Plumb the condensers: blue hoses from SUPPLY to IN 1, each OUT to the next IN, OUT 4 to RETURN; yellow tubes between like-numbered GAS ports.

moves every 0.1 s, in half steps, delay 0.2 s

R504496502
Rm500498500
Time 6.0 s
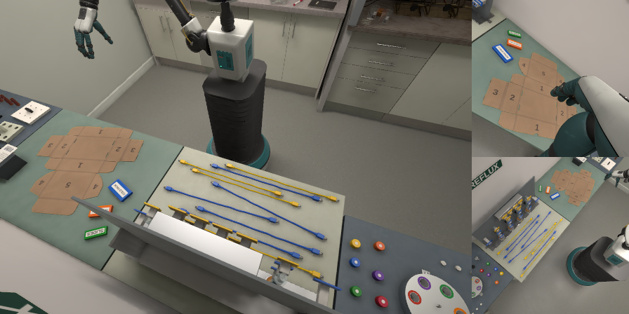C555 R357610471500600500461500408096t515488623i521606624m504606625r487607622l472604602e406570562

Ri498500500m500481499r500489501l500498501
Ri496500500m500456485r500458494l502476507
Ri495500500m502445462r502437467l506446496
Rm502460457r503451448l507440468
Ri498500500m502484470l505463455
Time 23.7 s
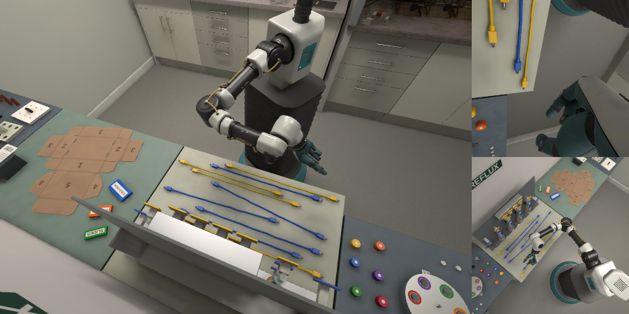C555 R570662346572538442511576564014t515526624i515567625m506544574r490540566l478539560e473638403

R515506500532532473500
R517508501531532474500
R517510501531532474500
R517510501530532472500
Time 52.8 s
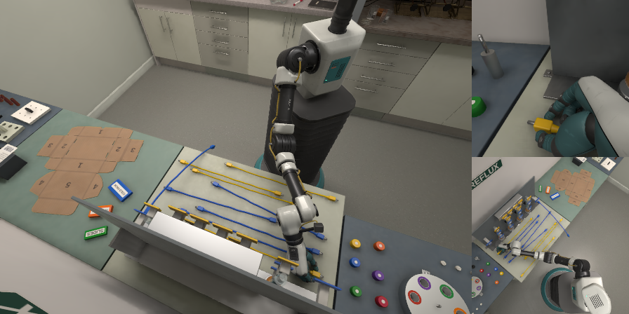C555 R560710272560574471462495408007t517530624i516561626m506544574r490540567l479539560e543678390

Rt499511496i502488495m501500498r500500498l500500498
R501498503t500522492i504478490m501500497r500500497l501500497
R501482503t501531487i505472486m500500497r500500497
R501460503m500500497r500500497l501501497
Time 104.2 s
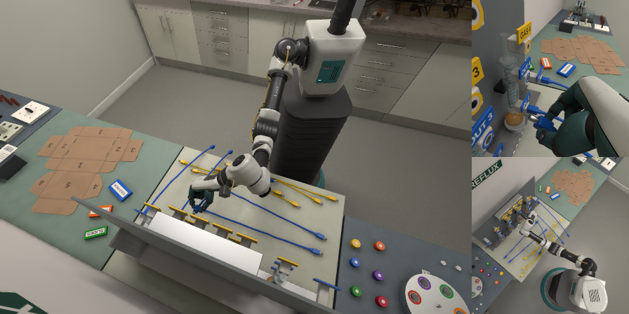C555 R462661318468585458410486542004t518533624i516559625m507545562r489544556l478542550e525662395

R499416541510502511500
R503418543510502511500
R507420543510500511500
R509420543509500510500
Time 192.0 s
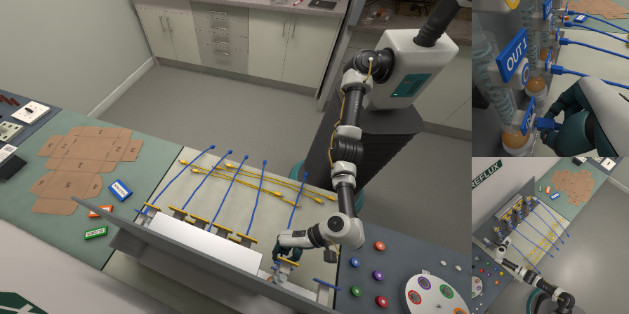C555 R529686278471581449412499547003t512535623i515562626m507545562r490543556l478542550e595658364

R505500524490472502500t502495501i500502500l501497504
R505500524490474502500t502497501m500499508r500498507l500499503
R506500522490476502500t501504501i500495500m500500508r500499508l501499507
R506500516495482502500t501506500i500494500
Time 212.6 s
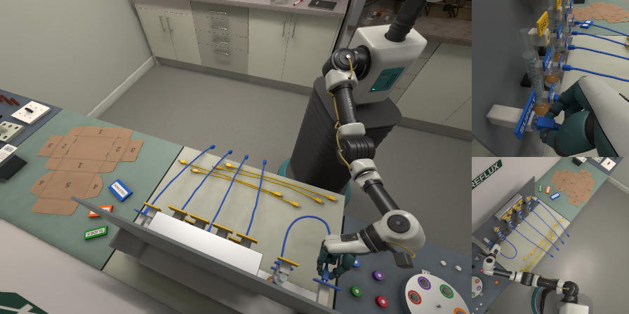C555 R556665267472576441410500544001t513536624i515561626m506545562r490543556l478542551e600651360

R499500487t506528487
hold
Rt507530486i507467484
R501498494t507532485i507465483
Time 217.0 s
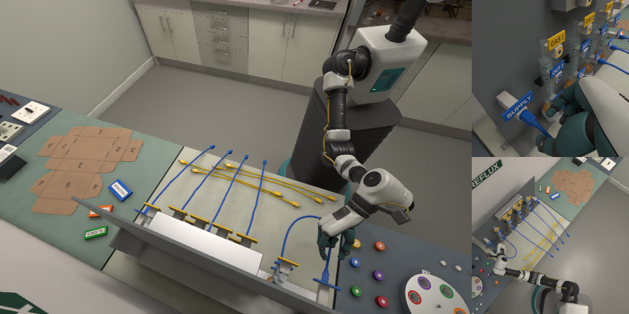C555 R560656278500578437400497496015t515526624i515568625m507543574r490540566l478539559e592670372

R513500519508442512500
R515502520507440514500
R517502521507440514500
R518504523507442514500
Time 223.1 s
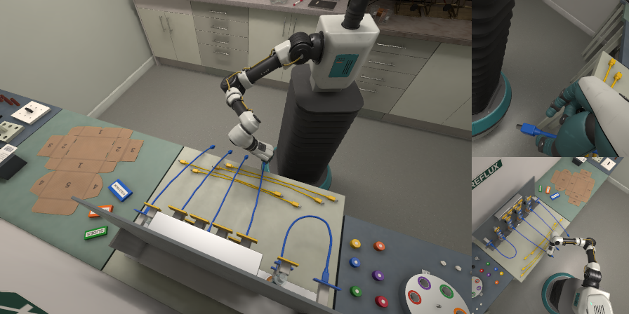C555 R527705394504598518598500479015t515526624i515568625m507543574r490540566l478539559e493660466

hold
R501498498
hold
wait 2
R503512508497496492500
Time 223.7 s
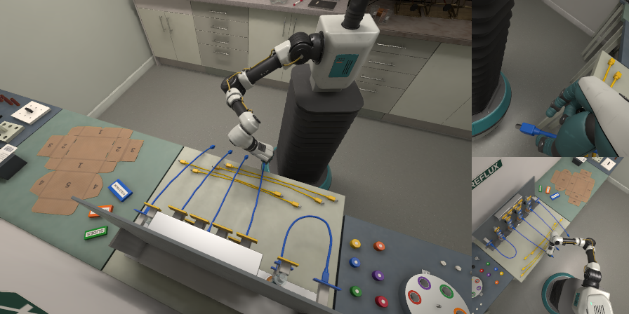C555 R527705394505598518598499478015t515526624i515568625m507543574r490540566l478539559e494661466

R503528517494492484500
R504542521495490482500
R506548520496492485500
R508540508498496490500
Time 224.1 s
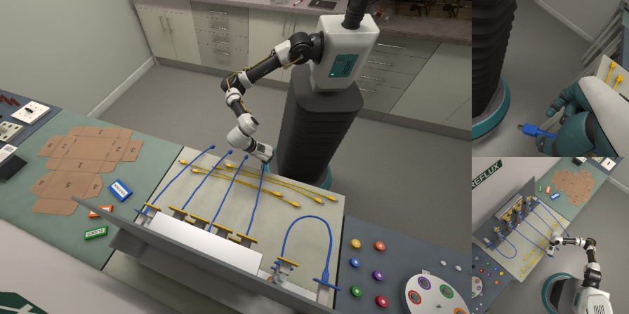C555 R527709395510598516598493481015t515526624i515568625m507543574r490540566l478539559e493660467

R506528496
R504518491500498500500
R504512491t500501500
R502506495t501507499i501494499m500500499r500500499
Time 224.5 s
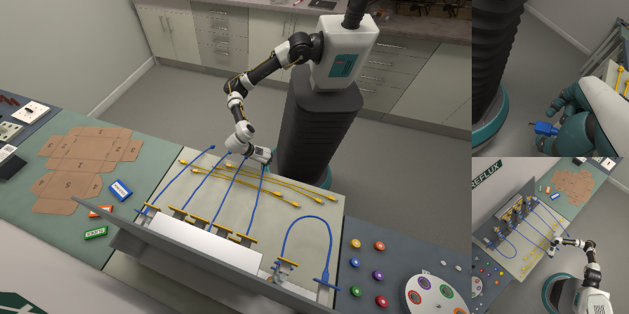C555 R528717397517597515598486485015t515526624i515568625m507543574r490540566l478539559e497666469

R502502496t500505500i500495500m499500500r499500500
R502500501t500504500r500500501
R503500503t500503500i500497500r500500501
Rt500503500i500496500
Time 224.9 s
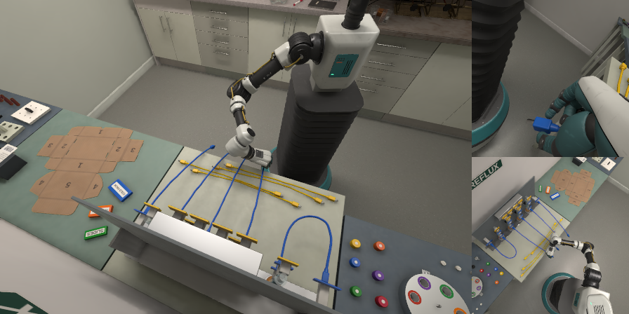C555 R528720395517597515598486486008t515530624i516564625m506543574r490540566l478539559e500670467

Rt500504500i500496500
Rt500504500i500496500
Rt501509497i501490497m501500499r500500499
R502494501t502520492i503480491m501500497r500500497l501501498
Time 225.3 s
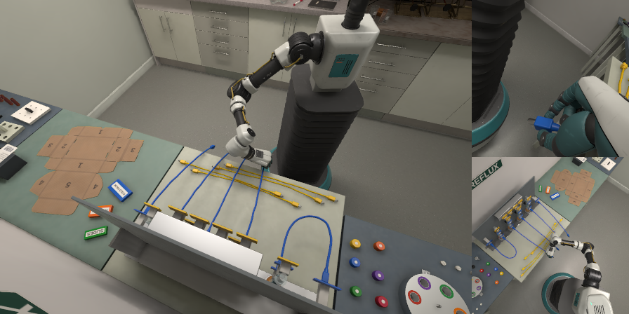C555 R529720396516597515598486486005t515533624i516562626m506543574r490540566l478539559e500670467

R502478501t503529487i505472486
R503458499m500500497r500500497l501500497
R504438495500504500500i505473487m500500497r500500497l500500498
R509424489500508500500m500500497r500500497l500500498
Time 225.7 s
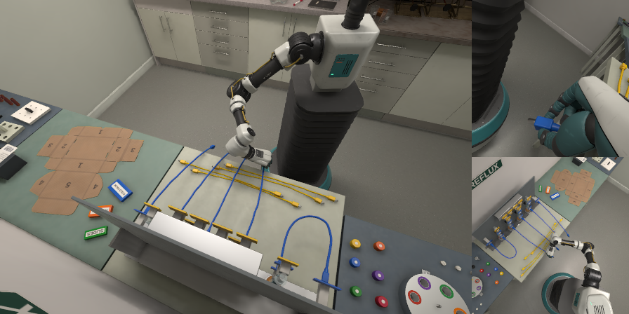C555 R529719396516597515598486486002t515534624i516559625m507543572r490540564l479540558e499669467

R520424469502522501500m500500497r500500497l500500498
R533434451502538501500
R541442437504550502500t506528488m500500497r500501497l501501498
R544444430504556500500
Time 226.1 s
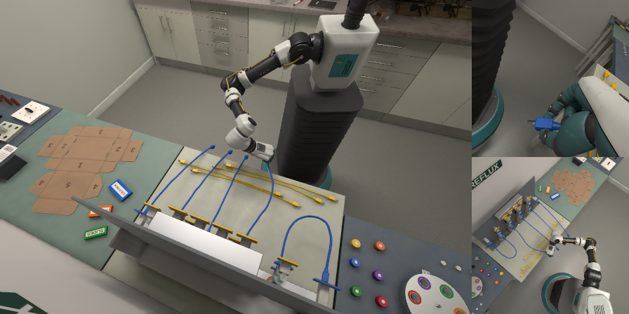C555 R531704392517597515597486478001t513535624i517559625m507543568r490540561l479540555e493659466

R545446428504560495500t508528488m500500497r500501498l500501498
R543448432502558495500t506529487i504472486m500501498r500501498
R541446433503558493500
R535446435501558492500m500501499r499501499l500501499
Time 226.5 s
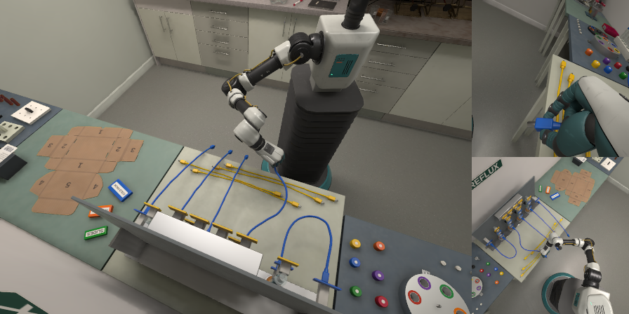C555 R539693378522597510581487442001t513535624i517559625m507543565r490541558l479541553e495662463

R529446439500560489500
R523446442499558488500
R517448451499556487500r500501499
R513452455498554486500
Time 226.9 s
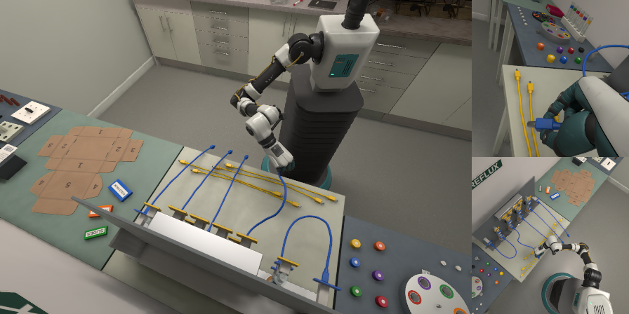C555 R547682364531595500548484414002t512535624i517559625m507545563r490542557l478542551e506675455

R509458465497546488500
R507466475498536490500
R505476485499524493500
R503486493499512497500
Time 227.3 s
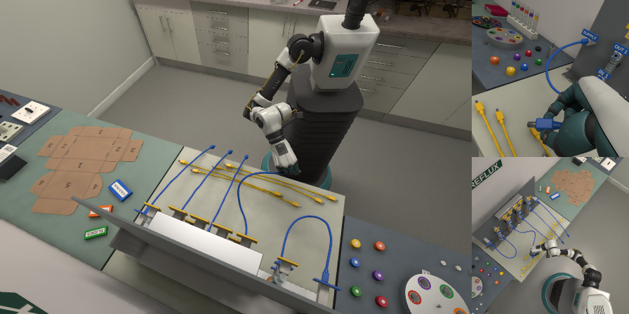C555 R550672353538591485510480403002t512535623i517559625m507545563r490543556l478542551e521684446

R501492498
hold
R502496501500500500500
hold
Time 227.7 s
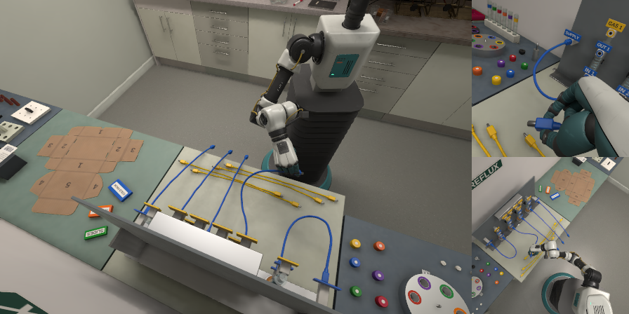C555 R550669351539590480498479402002t513535624i517559625m507545563r490543556l478542551e527686442

B501500501
B507502509
B518505524
R504500495 B528509539
B534511547
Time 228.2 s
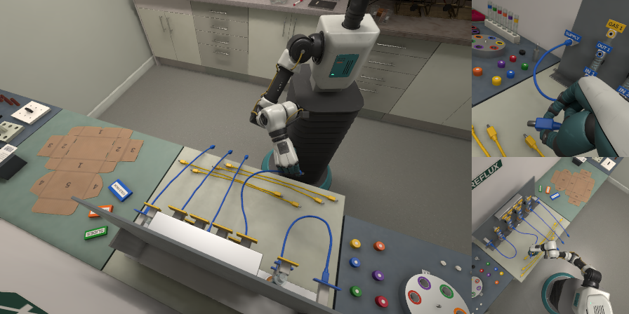C555 R551668350539590480499479402002t513535624i517559625m507545563r490543556l478542551e527686440

B534510546
B528508538
B517505523
hold
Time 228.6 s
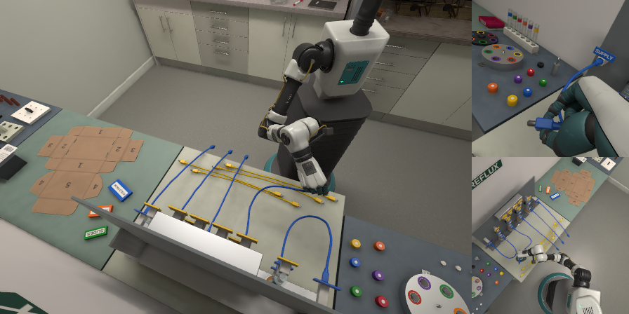C555 R572669328541590486511479403002t513535624i517559625m507545563r490543556l478542551e537686416

hold
hold
hold
hold
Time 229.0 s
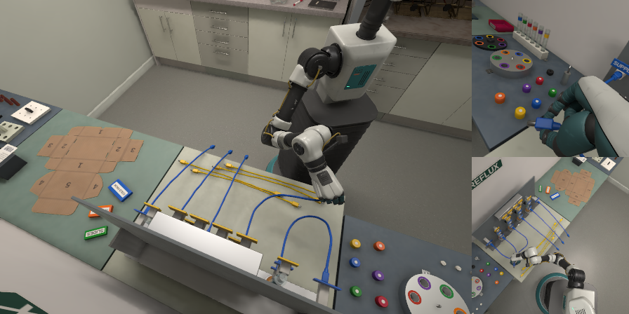C555 R578668324542590487515479403002t513535624i517559625m507545563r490543556l478542551e538686410

hold
hold
hold
hold
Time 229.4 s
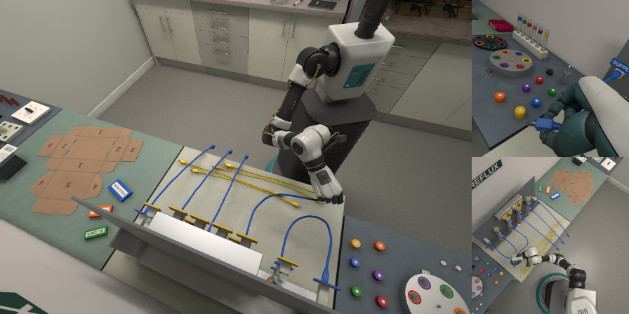C555 R578669323542590487515479403002t513535624i517559625m507545563r490543556l478542551e539686409

hold
R502496501500502500500
R498494495501508498500
R490490489500518496500
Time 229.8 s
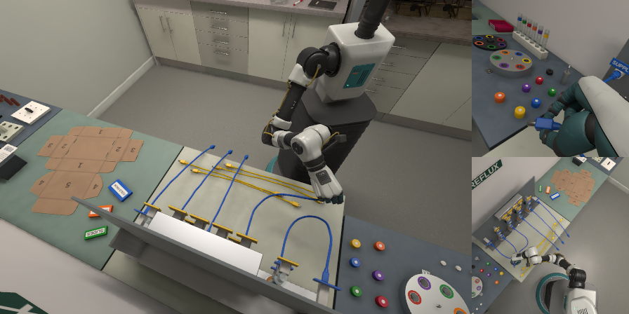C555 R578668324542590487515479403002t513535624i517559625m507545563r490543556l478542551e539686409

R479486482499530493500
R473484477500540491500
R465482471499550488500
R459482469499556487500
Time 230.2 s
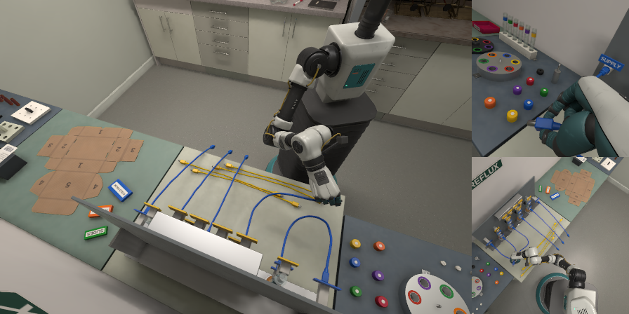C555 R576667321543588482501479402002t513535624i517559625m507545563r490543556l478542551e541687409

R456484470499556487500
R454486471498558486500
R452488475498558486500
R452490479499558488500
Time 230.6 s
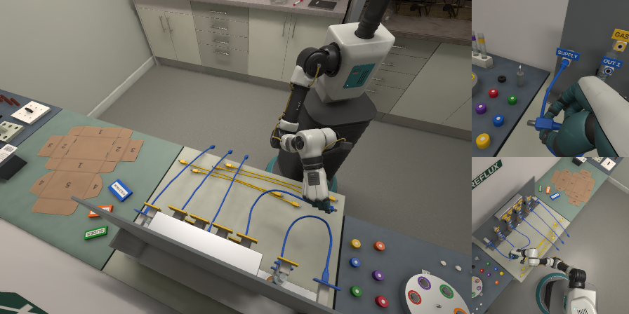C555 R567664313541584465462481410002t513535624i517559625m507545563r490543556l478542551e550689406

R454492480499558488500
R456494481499558488500
R458496481500560489500t504529487r500501500
R461498480500558491500
